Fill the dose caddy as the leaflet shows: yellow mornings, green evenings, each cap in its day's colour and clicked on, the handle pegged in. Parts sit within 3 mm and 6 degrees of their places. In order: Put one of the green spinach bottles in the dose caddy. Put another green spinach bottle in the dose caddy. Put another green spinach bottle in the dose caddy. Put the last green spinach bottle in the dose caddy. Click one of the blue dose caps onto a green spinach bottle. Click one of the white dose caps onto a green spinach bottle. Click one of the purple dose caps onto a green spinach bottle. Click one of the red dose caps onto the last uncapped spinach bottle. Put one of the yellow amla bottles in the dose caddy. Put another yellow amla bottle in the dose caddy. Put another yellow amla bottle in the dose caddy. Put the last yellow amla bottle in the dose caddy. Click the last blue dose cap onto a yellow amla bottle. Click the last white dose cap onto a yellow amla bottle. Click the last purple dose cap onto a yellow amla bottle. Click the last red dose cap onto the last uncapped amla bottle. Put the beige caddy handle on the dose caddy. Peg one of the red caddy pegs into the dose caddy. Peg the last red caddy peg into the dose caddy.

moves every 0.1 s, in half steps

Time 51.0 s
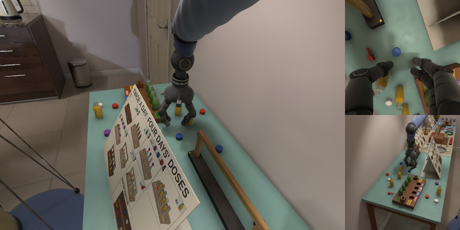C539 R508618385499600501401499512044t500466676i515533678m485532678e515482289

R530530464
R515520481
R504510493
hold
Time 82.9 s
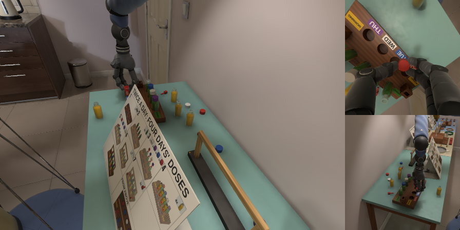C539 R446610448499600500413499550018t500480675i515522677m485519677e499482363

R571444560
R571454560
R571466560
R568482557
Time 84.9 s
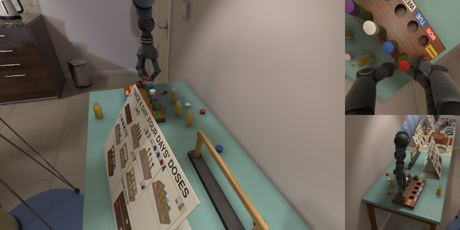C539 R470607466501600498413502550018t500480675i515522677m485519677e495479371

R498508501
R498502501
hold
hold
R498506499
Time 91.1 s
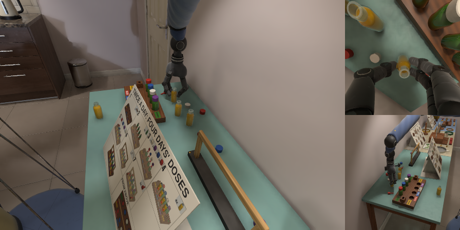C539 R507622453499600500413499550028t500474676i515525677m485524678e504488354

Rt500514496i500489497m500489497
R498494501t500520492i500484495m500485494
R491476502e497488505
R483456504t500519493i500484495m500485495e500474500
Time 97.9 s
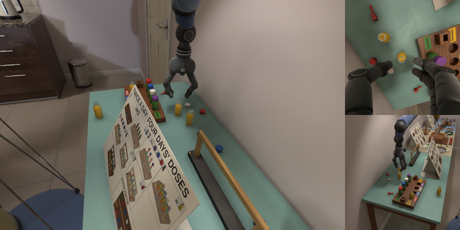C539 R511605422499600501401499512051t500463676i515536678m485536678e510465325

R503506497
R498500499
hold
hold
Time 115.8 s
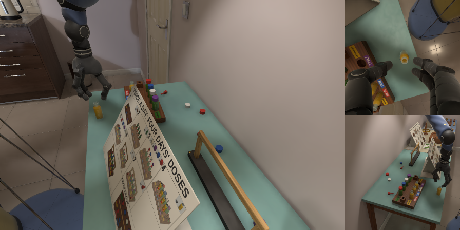C539 R416605412500600500401500512050t500463676i515536678m485535678e499470362

R494518500t500501500i500499500m500499500
R490542499t500506499i500495499m500495499
R488562497t500502500i500498500m500499500e501554511
R490568497t500508499i500494499m500494499e502554509
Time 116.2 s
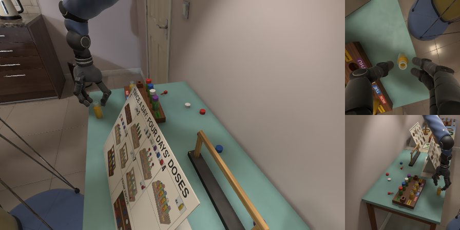C539 R415615411499600500401499512044t500466676i515533678m485533677e498477364

R492556498t500499501i500500501m500501501
R494536498
R498516499m500502501
Ri500501500
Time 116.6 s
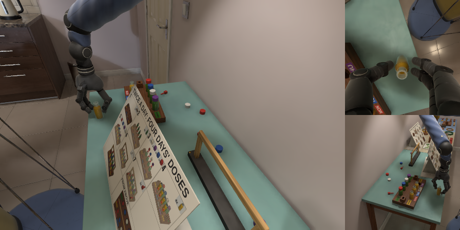C539 R414622411499600500401499512045t500466677i515533679m485533678e498484366

hold
R496498501
hold
hold
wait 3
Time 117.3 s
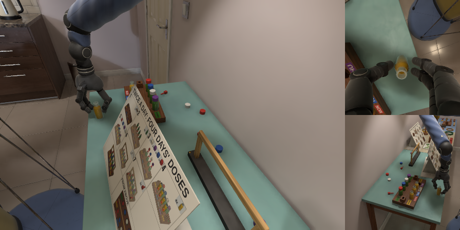C539 R414622411499600500401499512045t500466677i515533678m485533678e498484366

R501500502t500509500i500491500m500491500
R503500505t500503499i500498499m500498499
R501498504t500509497i500492498m500493498
Rt500505500i500495500m500495500
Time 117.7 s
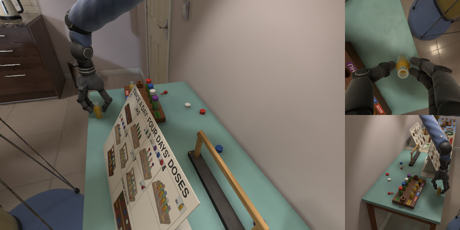C539 R415622412499600500401499512032t500472675i515527677m485528677e498485366

Rt500503501i500496501m500497501
Rt500497501i500501501m500497501
Rt500501500i500499500m500499500
Rt500510497i500492498m500493498
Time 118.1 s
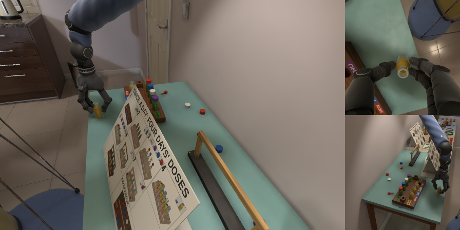C539 R415622412499600500401499512030t500473676i515526678m485524678e498484366

R500496500t500519494i500486496m500487496
R504482501t500521492i500483494m500485495
R514464502t500518493i500484494m500487495
R540448504t500514495i500487496m500490497
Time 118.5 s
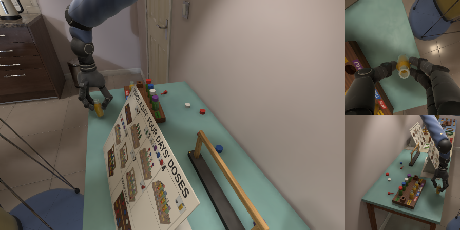C539 R417617412499600500401499512025t500476676i515524678m485522677e499482364

R564442508t500512496i500488496m500491497e527448435
R582448511t500513495i500487496m500490497e527448428
R590458513t500515495i500486496m500489497e528458425
R594468514e525470428
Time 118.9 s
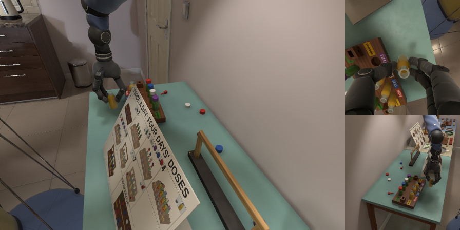C539 R436607414499600501401499512025t500476676i515524678m485522678e504471350

R592478511500500500500e518480437
R590486513e517486442
R582498511t500514495i500487496m500490497e514498454
R564514508e509512473
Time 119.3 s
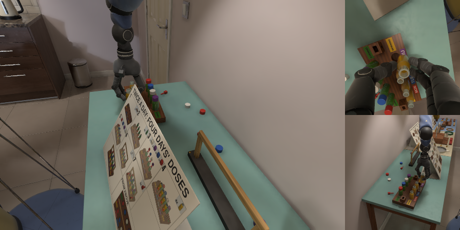C539 R455606417499600501401499512025t500476676i515524678m485522678e508468338

R542526505t500513496i500488496m500491497e508520484
R520526503e506524493
R504518501e502516499
R498508501
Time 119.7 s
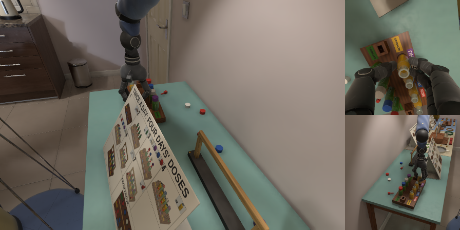C539 R460612417499600500401499512025t500476676i515524678m485522678e509471336

R498500501t500512495m500492497
Rt500512496i500489496
R498498499
hold
hold
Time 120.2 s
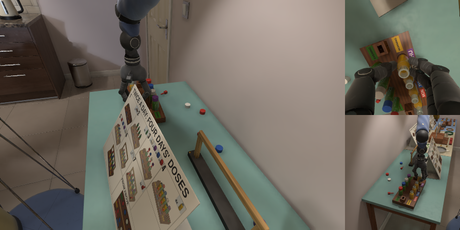C539 R460612417499600501401499512025t500476676i515524678m485522677e509471337

R499500502499500502500
R501506502499500504500t500513495i500488496m500491497
R502518501499500504500
R500528500
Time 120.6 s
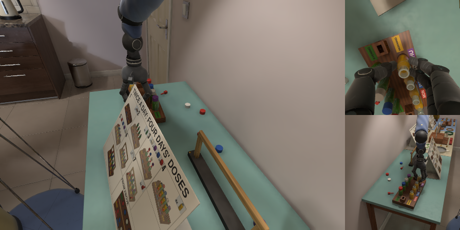C539 R460614418497600500401497512025t500476676i515524678m485522677e509473336

R498528499
R496522501t500514495i500487496
R496510501
hold
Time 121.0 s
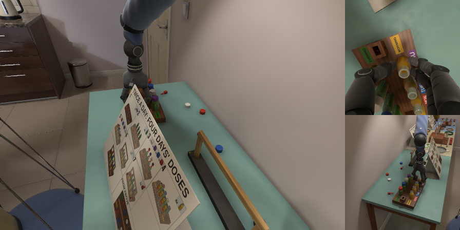C539 R460620418497600500401497512025t500476676i515524678m485522677e509478337

R498498499
hold
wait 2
R498496501t500507498i500494498m500495499
R498492501t500499500i500499500m500499500
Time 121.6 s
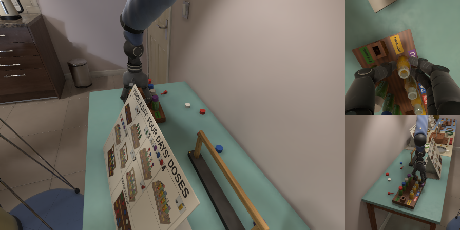C539 R460620418497600500401497512025t500476676i515524678m485522677e509478337

Rt500498500i500501500m500502500
Rt500498500i500503500m500503500
Rt500497500i500504500m500504500
Rt500493500i500508500m500509500
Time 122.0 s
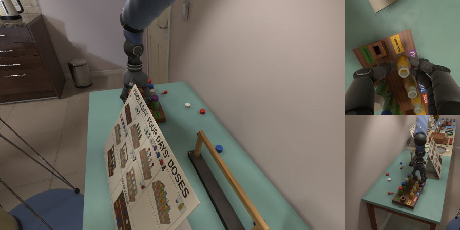C539 R460619418497600500401497512031t500472676i515527678m485525678e509477337

Rt500490500i500509500m500510500
hold
Rm500505500
R496494499t500501500i500499500m500499500
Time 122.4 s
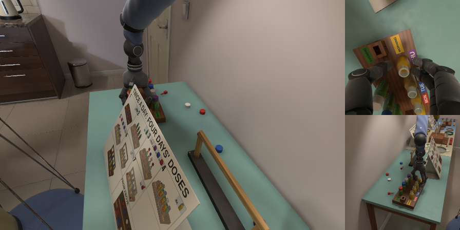C539 R461619418497600500401497512050t500463677i515536678m485535678e509477337

R498474499t500506499i500495499m500496499e499482496
R502450499t500503500i500497500m500498500e499464489
R514432495t500505499i500495499m500496499
R526430488t500499500i500500501m500500501
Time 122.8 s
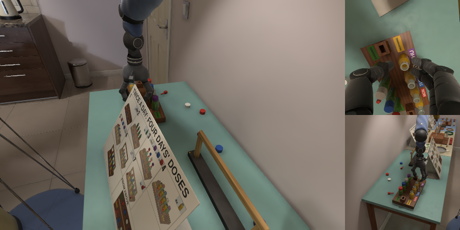C539 R462610417497600500401497512043t500467676i515532678m485532678e509470334

R549446478
R566466468t500498501e507476440
R583486457e510486430
R589498451e511500424
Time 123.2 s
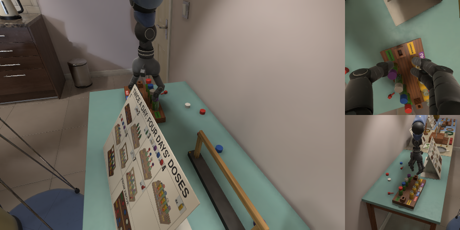C539 R473602412497600500401497512044t500466676i515533679m485532678e511464321

R593506445i500500499e509504424
R591512443
R591514443
R589514444
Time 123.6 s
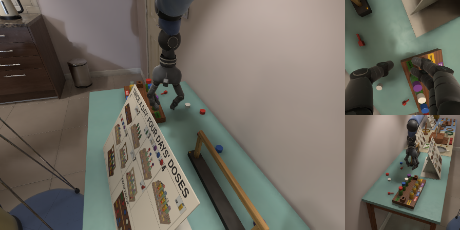C539 R497605399497600500401497512044t500466677i515532678m485532678e513466304

R591514445499500496500e503506441
R591514445e502512445
R591514445e504538437
R591518445e503542441
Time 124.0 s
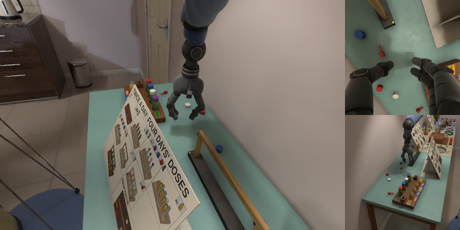C539 R517609386498600500401498512044t500466677i515533678m485532678e514470291

R593518445e500528452
R591520445e499518465
R588522446501500496500e499516473
R585524450e500534469
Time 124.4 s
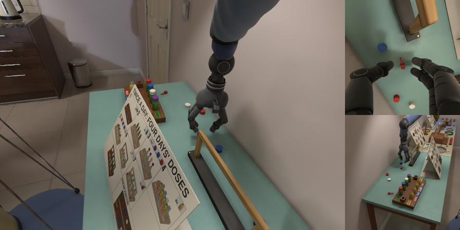C539 R538614374498600500401498512044t500466677i515533678m485532678e513474282

R573526457e501550473
R557530463
R537526478
R517516490
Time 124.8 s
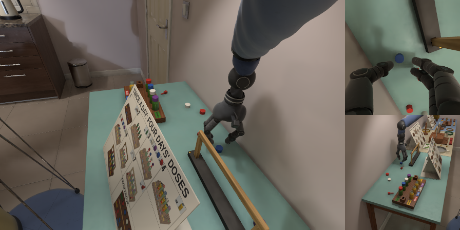C539 R551621367499600500401499512044t500466677i515533678m485532678e513481278

R505506497
R498500499
hold
hold
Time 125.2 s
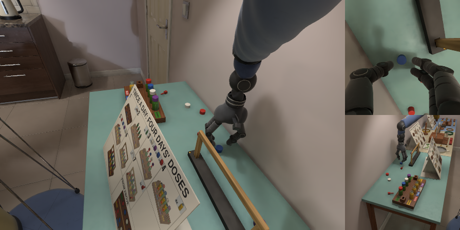C539 R552622366499600500401499512044t500466677i515533678m485532678e514482278

R498508499t500501500m500499500
R501520498t500504499i500498500m500497499
R502530499t500502500m500498500
R504532501t500504499i500497500m500497499
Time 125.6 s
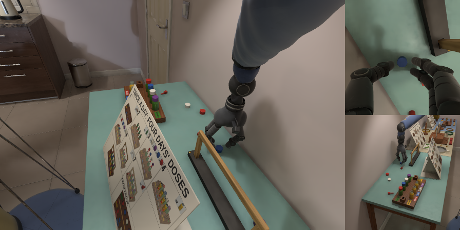C539 R553627366499600500401499512040t500468676i515531678m485531678e514484279

R500526500t500499500i500499500m500500501
R496516499t500499500m500501500
R498504499m500501500
hold
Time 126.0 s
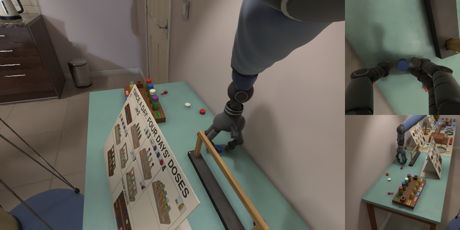C539 R553631366499600500401499512040t500468676i515530678m485531678e514487281

hold
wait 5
Rt500508500i500492500m500492500
R496500499t500511500i500489500m500488500
Rt500511500i500489500m500488500
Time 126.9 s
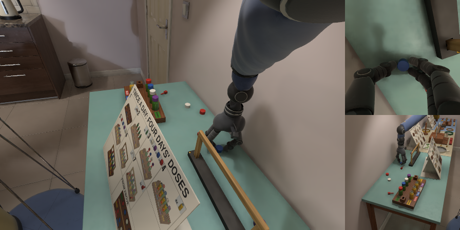C539 R553631366500600500401500512029t500474676i515525678m485525678e514487280

Rt500502500i500498500m500498500
Rt500509497i500494498m500494498
Rt500517493i500488495m500489495
Rt500520491i500485494m500485494
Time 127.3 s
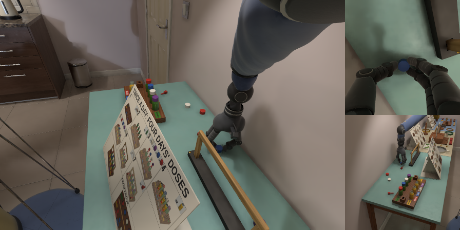C539 R553632366500600500401500512020t500479676i515521677m485521678e514487280

hold
R495494503t500519493i500485495m500485495
R487482511t500518493
R474468522
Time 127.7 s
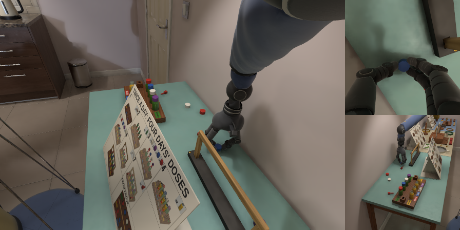C539 R551630367500600501401500512018t500480675i515520677m485520677e514487280

R451454537e501480513
R435448551e502476523
R427448560e503480530
R424450561e503482536
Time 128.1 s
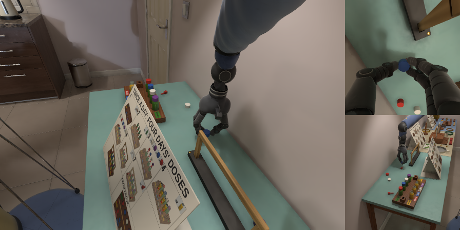C539 R538619378500600501401500512018t500480675i515520677m485520677e514481284

R422460560e503490538
R424458563e503488546
R422464562e502488548
R421462566e502486550
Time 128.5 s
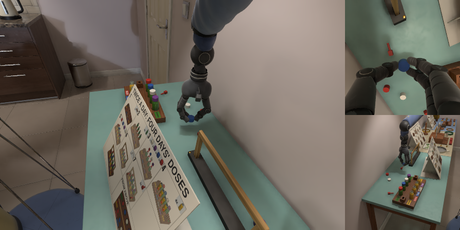C539 R524612390500600501401500512018t500480675i515520677m485520677e515477292

R419470564e501492554
R419472564e500492558
R419472566
R419470566
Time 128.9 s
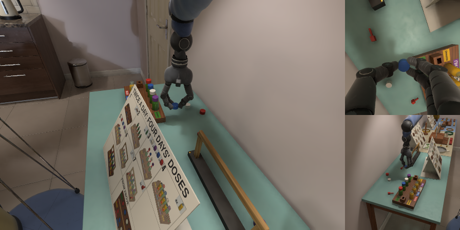C539 R507606404500600501401500512018t500480675i515520677m485520677e514475305

R419470564
R419470564e493492568
R421472564e489488574
R419474566e486490577
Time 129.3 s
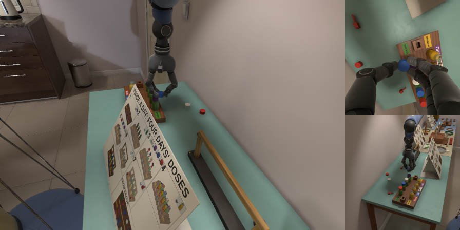C539 R487600420499600500401499512018t500480675i515520677m485520677e512472320

R419478566500500500500
R419480566
R418488568
R418494570e476508587
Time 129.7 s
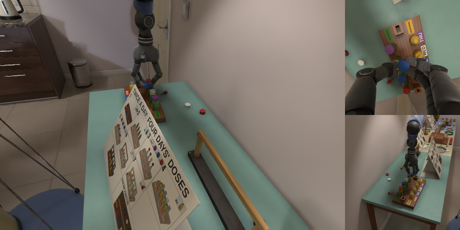C539 R470597434499600500401499512018t500480675i515520677m485520677e509472338

R419504566e474512584
R422510562e474516578
R433520551e474522570
R451526539
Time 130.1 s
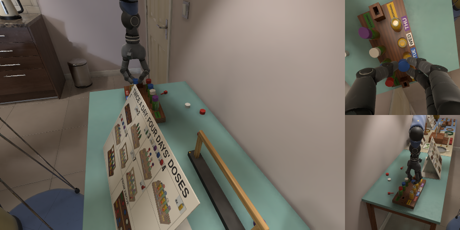C539 R455601446499600500401499512018t500480675i515520677m485520677e502474355

R472524522
R488516507
R496508501
hold
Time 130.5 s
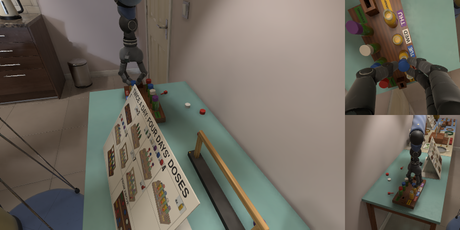C539 R453604448499600500401499512018t500480675i515520677m485520677e501477359

R496500501
R498500501
R498500501
hold
hold
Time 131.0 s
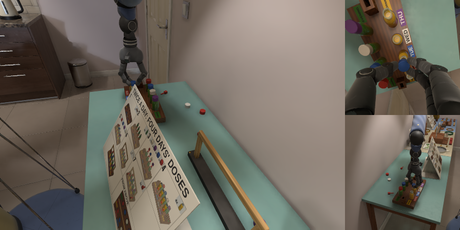C539 R453605448499600501401499512018t500480675i515520677m485520677e501478360

R496500493
R495504486
R497504489
R497504495
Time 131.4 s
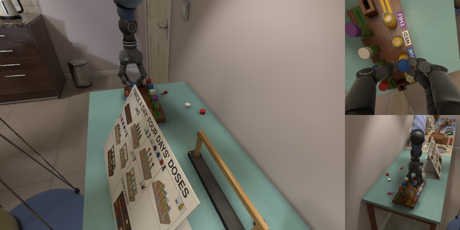C539 R452606446499600501401499512018t500480675i515520677m485520677e502478358

R496510499
R496514501
hold
hold
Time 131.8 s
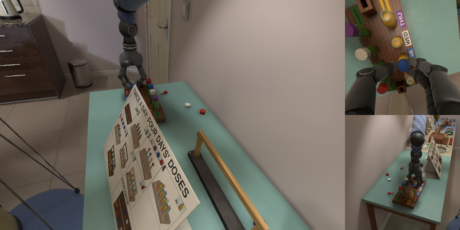C539 R452608446499600500401499512018t500480675i515520677m485520677e502480359

R498498499
hold
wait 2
R498506501
R498514501
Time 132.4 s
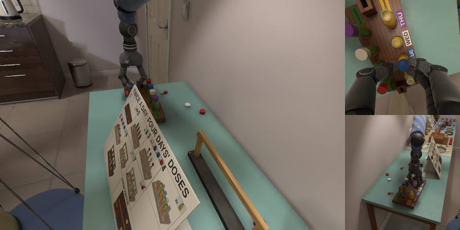C539 R452609446499600501401499512018t500480675i515520677m485520677e502481359

R496512499
R498506499
hold
R498502499
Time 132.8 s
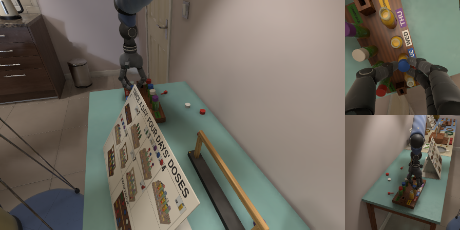C539 R452610446499600501401499512018t500480675i515520677m485520677e502482359

R498492499
R498480499
R498478501
R496484501
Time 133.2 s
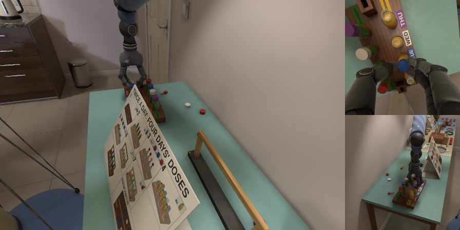C539 R452608446499600501401499512018t500479675i515520677m485520677e502480358

hold
hold
R498496499
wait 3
R498496501
R498494501
hold
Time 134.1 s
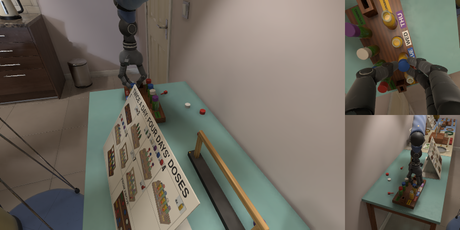C539 R452607446499600501401499512018t500479675i515520677m485520677e502480358

hold
hold
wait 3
R496510499t500513495i500488496m500488496e499506502
R496522499t500505499i500496499m500496499e499512504
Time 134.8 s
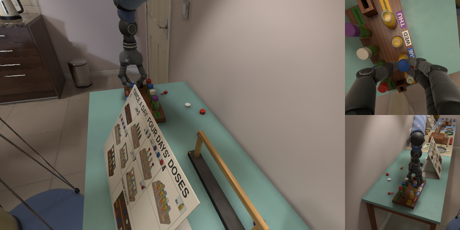C539 R452608446499600501401499512018t500479675i515520677m485520677e502480358

R498516501t500499500i500501500m500501500
Rt500498500i500502500m500502500
Rt500497500i500503500m500503500
Rt500496500i500504500m500504500
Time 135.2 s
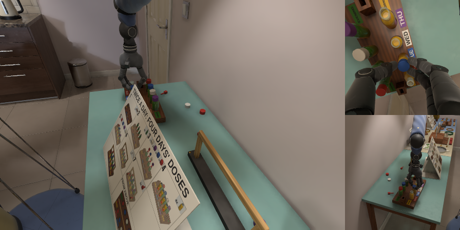C539 R452610446499600501401499512023t500476676i515522678m485522678e501481359

R498498499t500489500i500511500m500511500
Rt500491500m500509500
Ri500507500
hold
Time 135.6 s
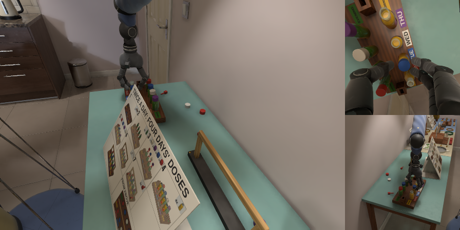C539 R452610446499600501401499512043t500467676i515532678m485532678e501481359

R500488500
R506470500
R523458500
R548454498
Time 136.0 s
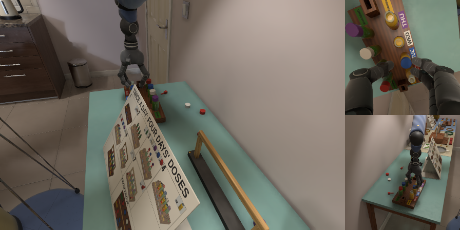C539 R455605446499600501401499512044t500467676i515533678m485532678e502478357

R575462499
R595474500
R603490500e513490466
R608500499e508492475
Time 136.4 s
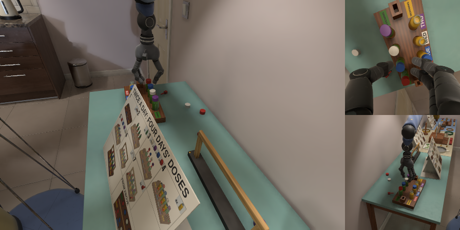C539 R475600446499600501401499512044t500467676i515533678m485532678e505474349

R606508498
R603518494
R601528491
R600536489
